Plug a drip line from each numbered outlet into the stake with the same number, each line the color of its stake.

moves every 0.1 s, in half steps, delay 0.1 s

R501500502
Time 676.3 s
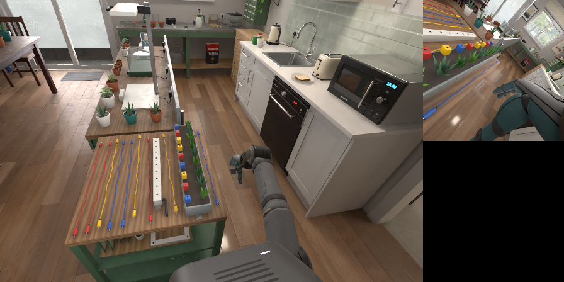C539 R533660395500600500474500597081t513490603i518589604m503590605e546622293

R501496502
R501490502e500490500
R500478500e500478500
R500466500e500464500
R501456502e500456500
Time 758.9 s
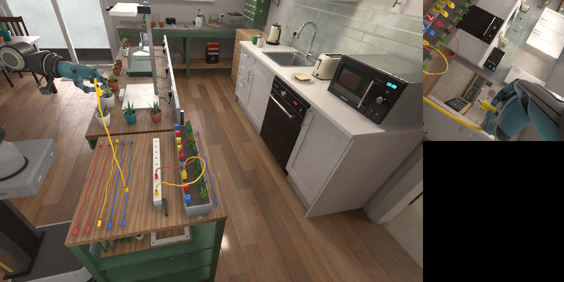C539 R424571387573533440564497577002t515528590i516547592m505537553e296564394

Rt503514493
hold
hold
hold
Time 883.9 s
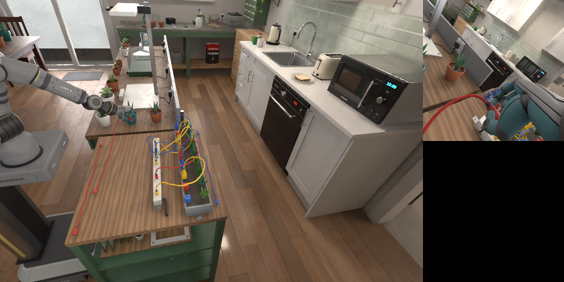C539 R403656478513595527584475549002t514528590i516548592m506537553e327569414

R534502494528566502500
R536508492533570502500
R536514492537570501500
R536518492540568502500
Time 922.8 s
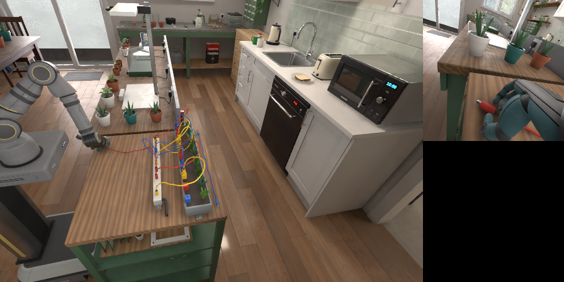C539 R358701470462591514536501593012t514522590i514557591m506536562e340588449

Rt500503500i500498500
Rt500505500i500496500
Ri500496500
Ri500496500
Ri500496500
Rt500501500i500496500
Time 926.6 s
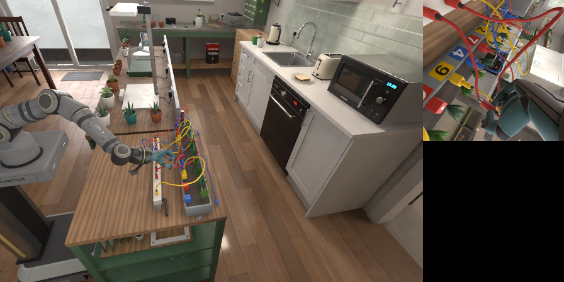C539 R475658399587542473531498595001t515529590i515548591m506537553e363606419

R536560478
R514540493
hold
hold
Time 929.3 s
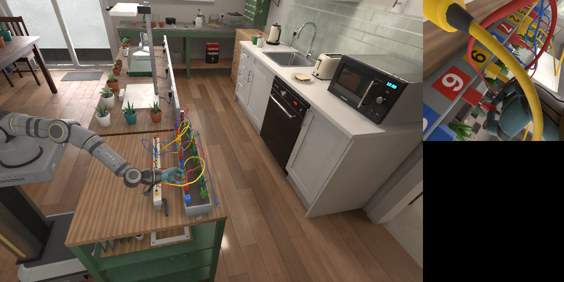C539 R483673393592527471530498595002t513529590i515548592m506538552e367627409

hold
hold
R501508494t504520488i504480486
R500510493t505523485i506478483
R500516493
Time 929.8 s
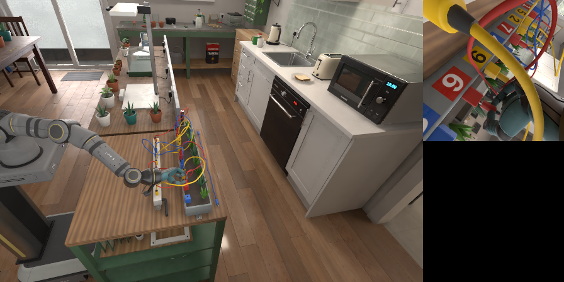C539 R483673393592527471530498595002t513529590i515548592m506538552e367627409

R500522493t505523484i506478482
R500528493
R500532493
hold
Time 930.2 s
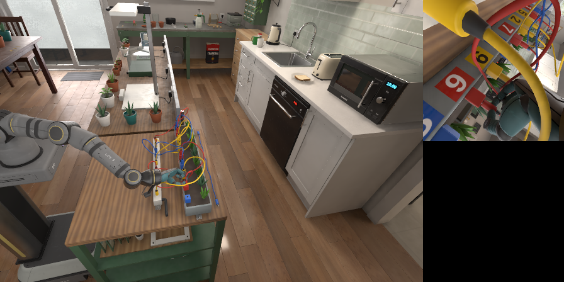C539 R483674392592527472530498595001t513530590i515548592m506538552e367629408

hold
R499514496
R501506497
R502502499
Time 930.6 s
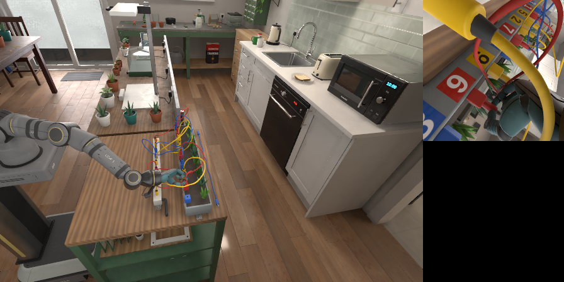C539 R483675392592527472530498595001t512530590i515548592m506538552e367630408

R502498499
hold
hold
hold
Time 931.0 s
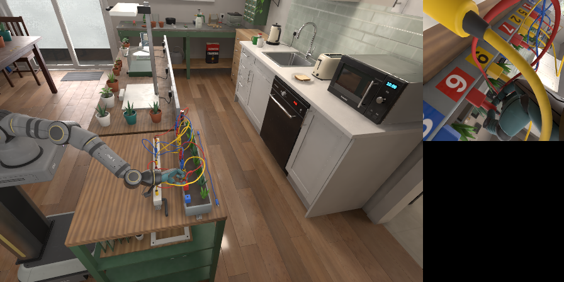C539 R483674392592528471530498595001t514530590i515548592m506538552e367628409

hold
Rt504521486i505479484m500499501
Rt502511495i502490493m500499504
Rt501498500i500503499m500500506
Rt500492502i499509500m500499508
Rt500491502i499509500
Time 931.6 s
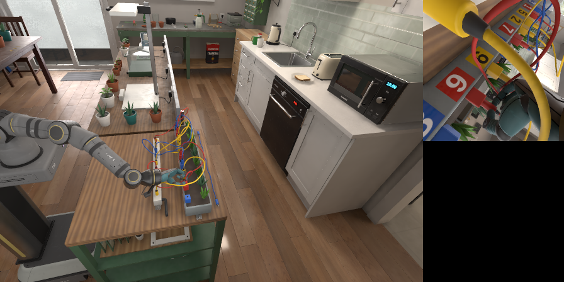C539 R483674392592527471530498595003t514529590i515550591m506537557e367628409

R500500500t500492501i499507500
Rt500498499i500502500
hold
Ri500499500
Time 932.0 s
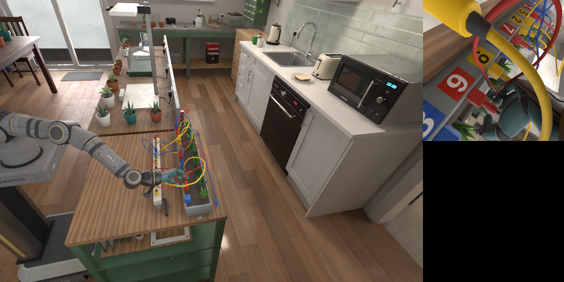C539 R483674392592527471530499595013t514521591i514558591m506536562e367628409

hold
R488494503m500500501
R466484511
R441466523506506505500
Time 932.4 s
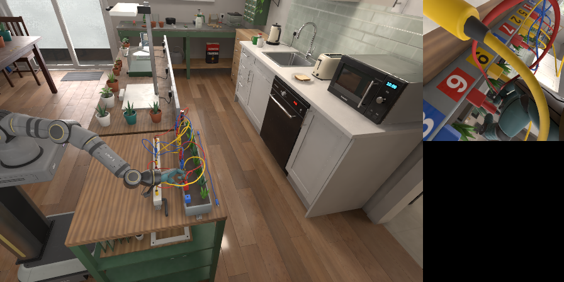C539 R482674392592528471530498595012t514522590i514557591m506536562e367627409

R421448537513518513500
R413432550520532523500
R411424561526544528500
R415424570526546531500
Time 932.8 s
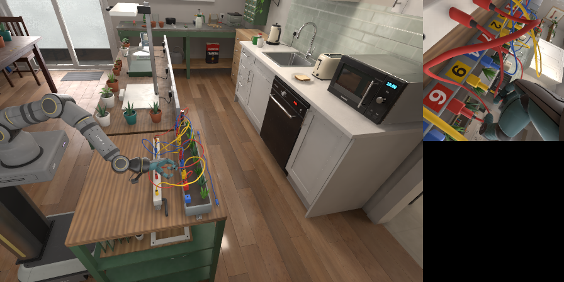C539 R469665398585537463542494590012t514522590i514557591m506536563e363606420

R419428577522540529500
R423432582515530526500
R425436585511520527500
R432442585507512529500
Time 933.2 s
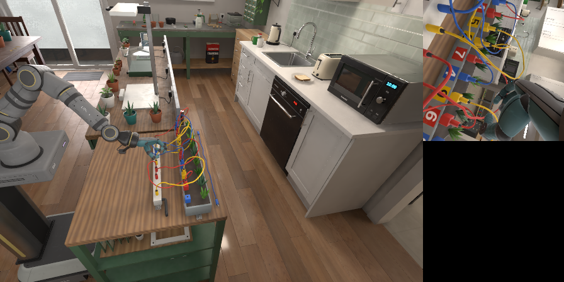C539 R454653412568555451562492578012t514522590i514557591m506536563e347585430

R440450579506504530500
R446458573505500528500
R455462565502498525500
R460464559501496519500
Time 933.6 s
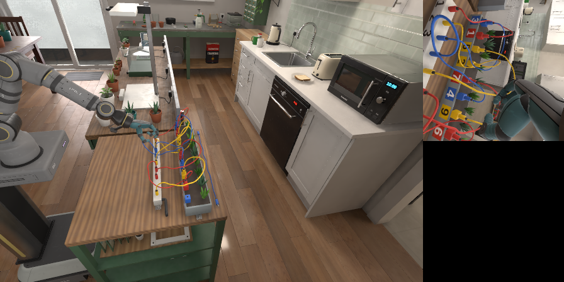C539 R443646426556568452565501576012t514522590i514557591m506536563e334574426

R465468555500492517500
R463472559501488519500
R458472570504484527500
R452468576505480528500
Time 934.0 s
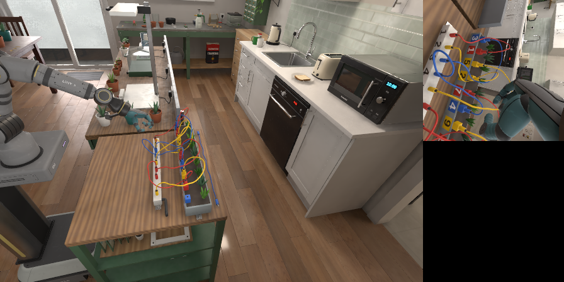C539 R436640436550573454561508579012t514522590i514557591m506536563e330571416

R456472571504482524500
R467480554503486515500
R483490531
R495496513
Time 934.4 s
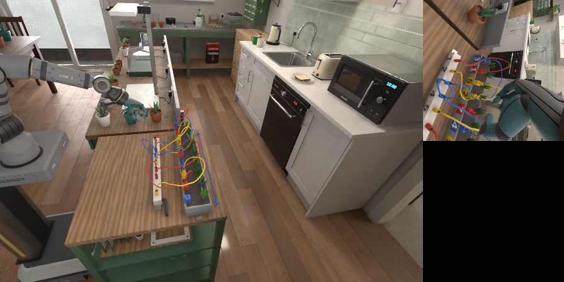C539 R429636447544580459552514584012t514522590i514557591m506536563e328570413

hold
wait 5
R501500497
hold
hold
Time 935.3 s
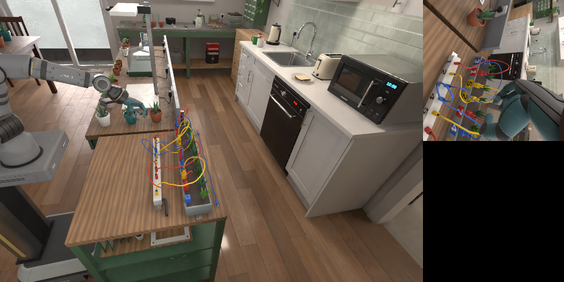C539 R428636448544581460551514585012t514522590i514557591m506536563e328570413

hold
hold
B500496500
B500490500
B499482500
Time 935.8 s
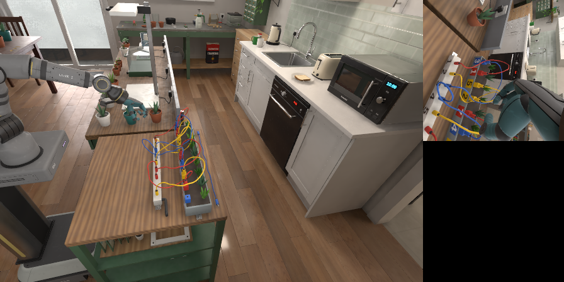C539 R428636448544580460551514585012t514522590i514557591m506536563e328570413

B499475500
B499468500
B499461500
B499455499
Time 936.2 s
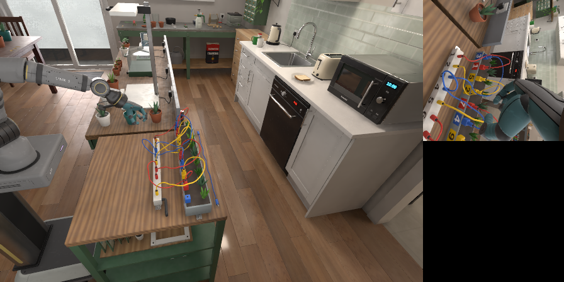C539 R430636438544580460551514585012t514522590i514557591m506536563e330570403

B499450499
B498445500
B498440500
B498436500
